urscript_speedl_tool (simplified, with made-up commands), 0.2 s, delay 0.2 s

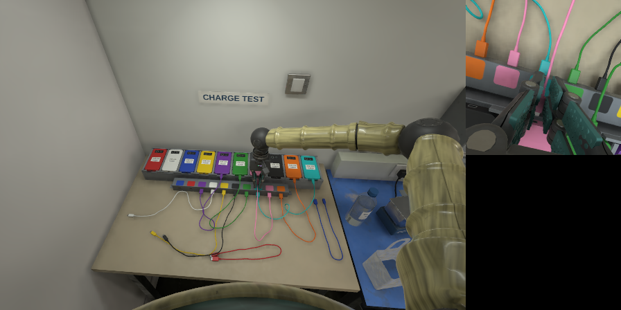R 111 794 631, 0 99 -12, -100 1 7, 11. Base. Camera 1675, 0 70 71, 100 0 0

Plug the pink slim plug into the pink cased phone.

speedl(in_tool([-0.012, -0.003, -0.008, 0.00, 0.00, 0.00]), a=5)
rq_move(255)
set_base([0.000, 0.000, 0.00])
